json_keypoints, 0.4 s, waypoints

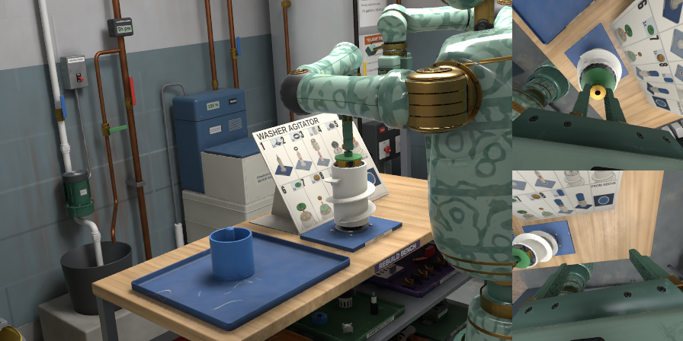R 425 -332 317, 0 0 -100, 0 -100 0, 110. L 435 -86 242, -1 0 -100, 59 -81 -1, 26. Base. Camera -400 1300 613, 62 -75 -25, -78 -62 -8
{"right": {"points": [425.4, -332.2, 437.1, 425.3, -267.0, 317.2, 425.3, -397.0, 317.0]}, "left": {"points": [437.0, -86.2, 361.7, 449.0, -104.7, 241.6, 421.8, -67.7, 241.9]}, "base": [0.0, 0.0, 0.000]}

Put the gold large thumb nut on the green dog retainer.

{"right": {"points": [426.2, -331.0, 437.6, 426.1, -266.0, 317.6, 426.1, -396.0, 317.6]}, "left": {"points": [439.5, -83.4, 363.3, 437.1, -93.3, 243.3, 441.2, -73.8, 243.2]}, "base": [-0.1, -0.5, -0.001]}
